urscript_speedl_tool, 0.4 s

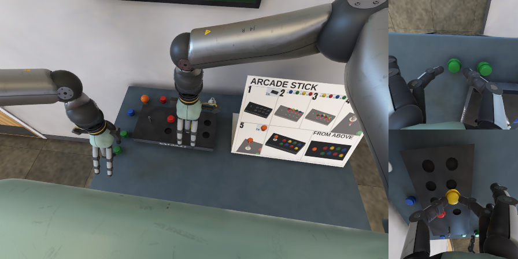R -16 571 352, -1 100 0, -14 0 -99, 19, tips 0 -19 145, 23 78 145, 0 17 146, -23 78 145. L -297 637 288, 0 100 -1, 15 1 99, 37, tips 0 28 145, 23 -102 129, 0 -26 146, -23 -103 129. Base. Head 8 60. Camera 1477, 0 87 50, 100 0 0

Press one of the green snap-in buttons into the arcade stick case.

speedl(in_tool([-0.073, -0.104, 0.013, 0.00, 0.00, 0.00]), a=5) # right
rq_move(248) # right
set_thumb([0.000, 0.000, 0.000]) # right
set_index([0.000, 0.000, 0.000]) # right
set_middle([0.000, 0.000, 0.000]) # right
set_ring([0.000, 0.000, 0.000]) # right
speedl(in_tool([0.001, 0.000, 0.023, 0.00, 0.00, 0.00]), a=5) # left
rq_move(180) # left
set_thumb([0.000, 0.000, 0.000]) # left
set_index([0.000, 0.000, 0.000]) # left
set_middle([0.000, 0.000, 0.000]) # left
set_ring([0.000, 0.000, 0.000]) # left
set_base([0.000, 0.000, 0.000])
set_head([0.00, 0.00])
